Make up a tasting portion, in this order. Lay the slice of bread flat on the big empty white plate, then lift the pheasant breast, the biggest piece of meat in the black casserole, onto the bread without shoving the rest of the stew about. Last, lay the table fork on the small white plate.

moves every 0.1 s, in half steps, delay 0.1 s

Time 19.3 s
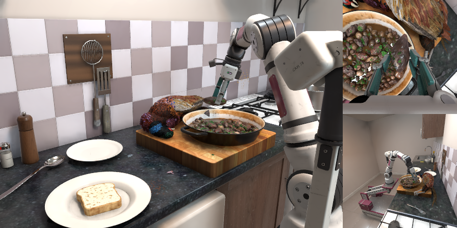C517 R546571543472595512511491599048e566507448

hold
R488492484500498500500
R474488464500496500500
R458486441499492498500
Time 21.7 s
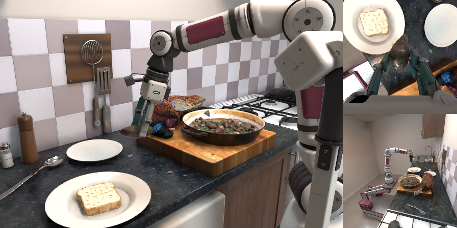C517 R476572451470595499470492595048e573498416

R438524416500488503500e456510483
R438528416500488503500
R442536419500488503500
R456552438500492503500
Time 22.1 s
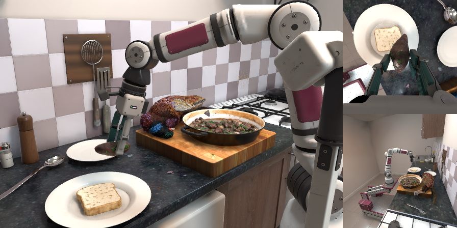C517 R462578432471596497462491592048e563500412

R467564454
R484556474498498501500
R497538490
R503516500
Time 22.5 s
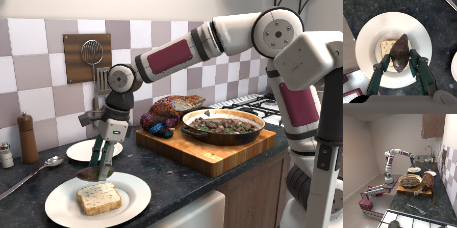C517 R454591422470595495458492590048e554503410

hold
hold
hold
hold
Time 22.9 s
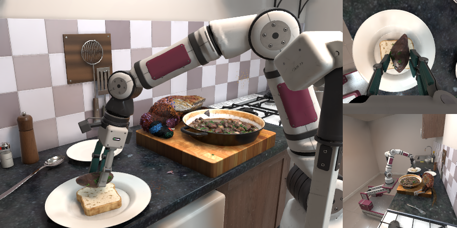C517 R454594422470595495458492590048e554503410

hold
R504496502
hold
hold
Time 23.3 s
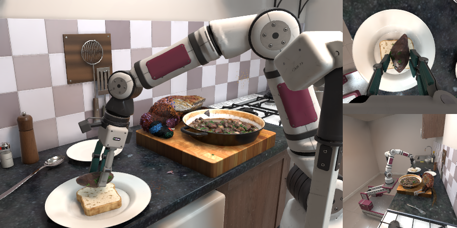C517 R454594422470595495458492590048e554503410

hold
R506510498
R509526496
R508530497
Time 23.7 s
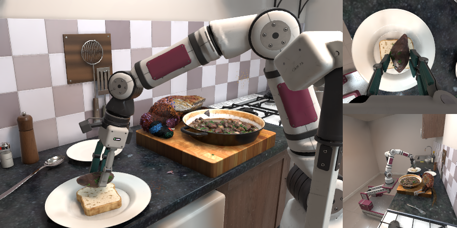C517 R455595422470595495458492590048e554503410

R506524498
R503512498
R503500498501500502518
R502496499
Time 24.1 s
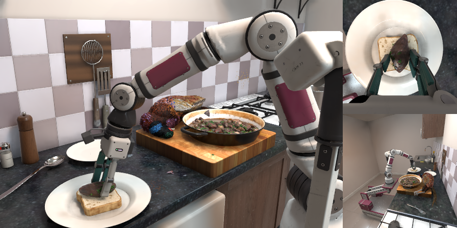C517 R456601422470595495458492590048e552504410

hold
hold
hold
hold
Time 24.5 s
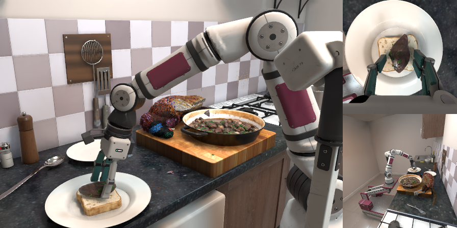C517 R456601421469595495458491590067e552504410

hold
hold
R502496499
hold
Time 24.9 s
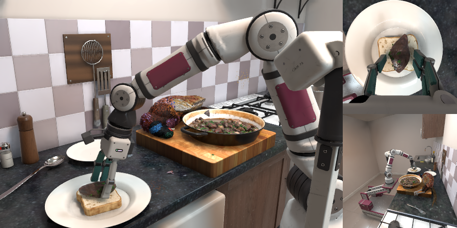C517 R456601421469595495458491590067e552504410

hold
hold
R502474499
R503450500
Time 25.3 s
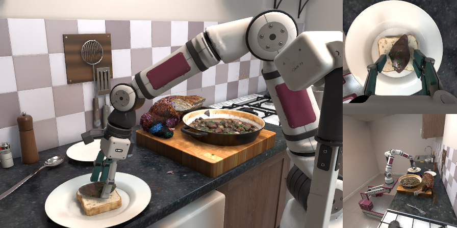C517 R455601421469595495458491590067e552504410

R509424509502508499500
R518412522502518499500
R535410542502522499500
R550426560503522498500
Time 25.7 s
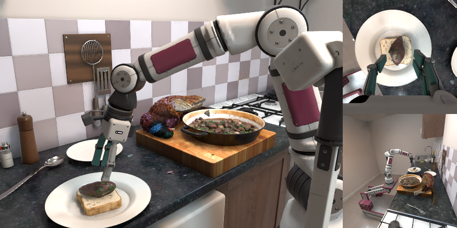C517 R457587423470595498464491593067e558502410

R558438574503522498500
R563446578502522499490
R565452581502524499500
R566456583503524500500
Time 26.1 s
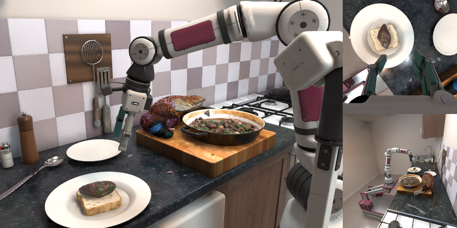C517 R469573438471596504480489597062e570498412

R566458583504522499500
R566462583504522499500
R566466583503522500500
R568470584503522500493
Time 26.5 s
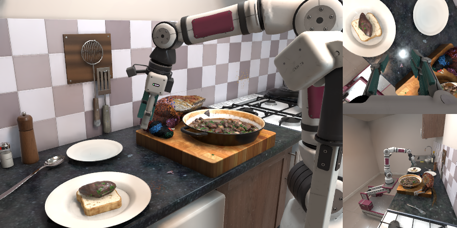C517 R482564457472595511497487599057e580497415

R569474586502522499500
R569476586502524499500
R572480587500524497500
R572484587500522497500
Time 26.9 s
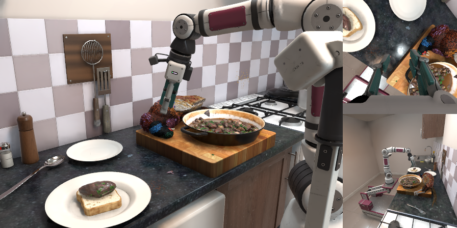C517 R497559475474595517514486598050e586496416

R569490586503522498500
R570494585503524498493
R569494586502522499500
R570496588502522499500
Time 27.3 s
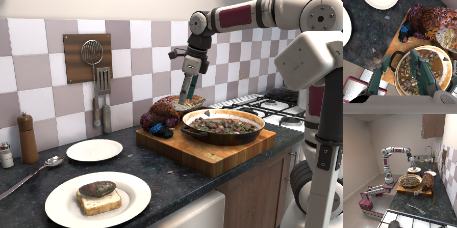C517 R512557494479595521530485594049e585496417

R572496587503522498500
R573496588504524499500
R569496586503524500500
R570496588503522500493e455510530
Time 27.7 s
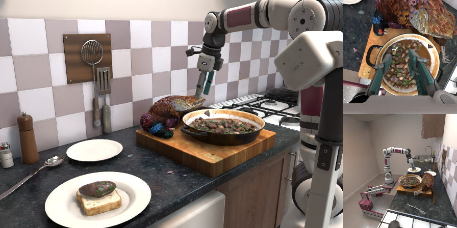C517 R527557514483595526545484588043e580497421

R570496588504522499500
R569496586506522501500
R572496587506522501500
R573496588506524501500
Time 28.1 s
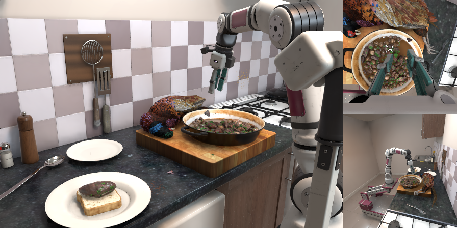C517 R542557533487595530559483579036e571500430

R568500584506524501500
R568504584506522501500
R569510583506522501500
R572518584504522502493
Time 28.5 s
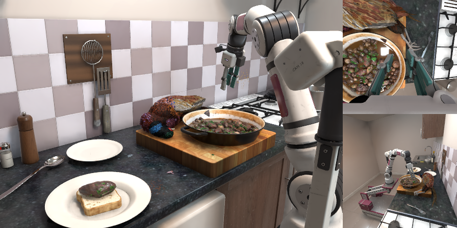C517 R557558552492594534572482567036e564506444

R570526581504522502500
R567534577502522503500
R566542576501522504500
R565552571499522506500
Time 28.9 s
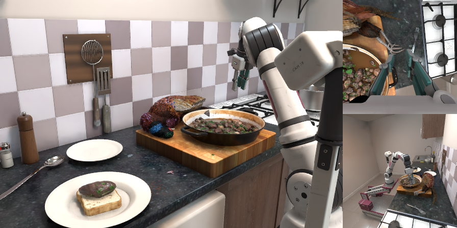C517 R572564570497593536582482554029e564514461

R560560563500520503500
R552570559500520503500
R537576552500514503500
R526574543501508502500
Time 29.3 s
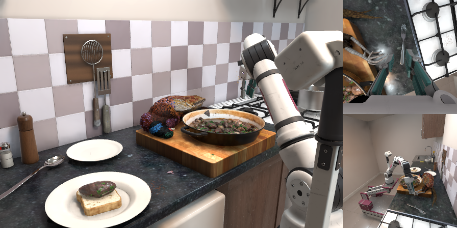C517 R585578585499594535590486541029e568526478

R514558530
R504536517
R500516507
hold
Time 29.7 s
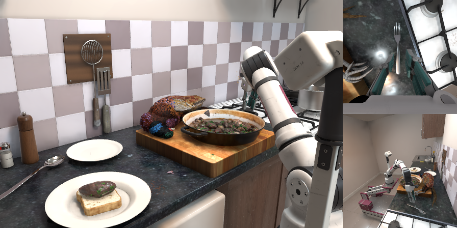C517 R589591592500594535592486537029e570534485

hold
hold
hold
hold
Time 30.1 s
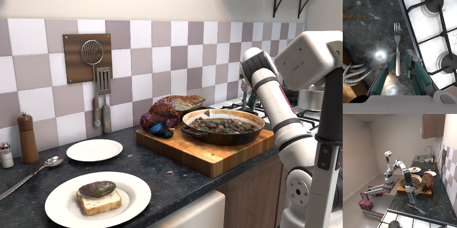C517 R589592593500594535592486537029e570534486

R499494496
hold
hold
R500496497
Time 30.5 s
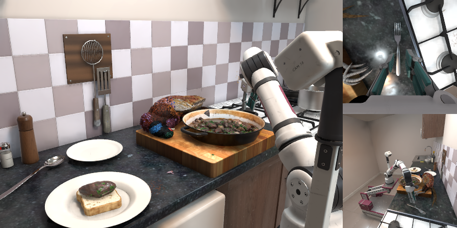C517 R589592593500594535592486537029e569534485

hold
R499500498
R498516501
R496536505
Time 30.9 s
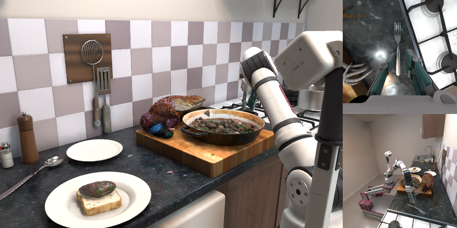C517 R588592593500594535592486537029e569534485

R495554511
R496564515
R498556514
R500534510
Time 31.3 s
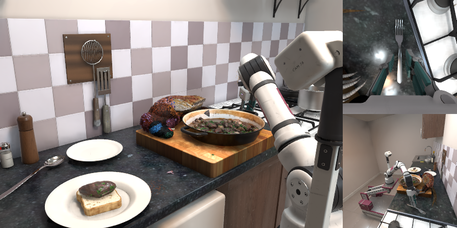C517 R587604595500594535592486537029e568538488

R501514504
hold
hold
R500496497500500500472
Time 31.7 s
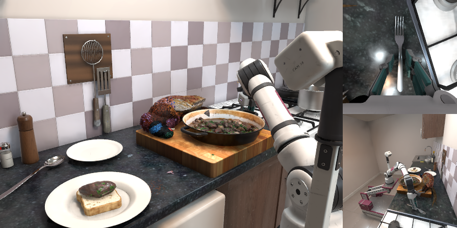C517 R587609597500594535592486537029e568541490

hold
hold
hold
hold
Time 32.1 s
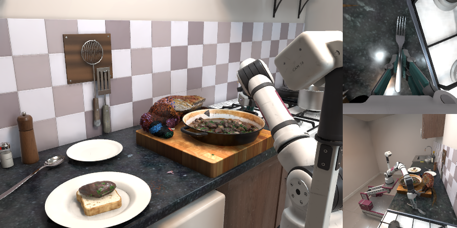C517 R588609597500594535592486537010e568541490

R499496498
hold
hold
hold
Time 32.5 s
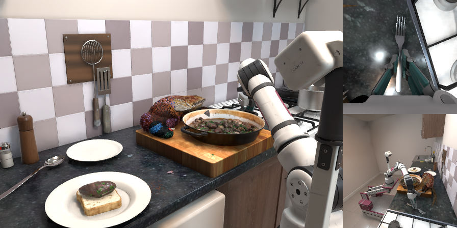C517 R587609597500594535592486537010e568541490

R502476499
R500452497
R499424496500494500500
R497404495497488500500
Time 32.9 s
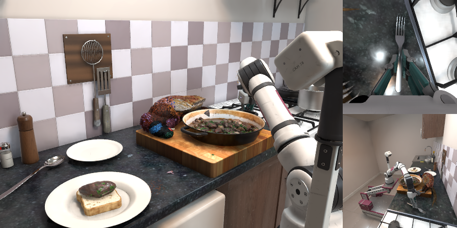C517 R587605597500594535592486537010e569540490

R489394491496484498500
R478396483496484498500
R461400473497482500500
R450406464497482500500
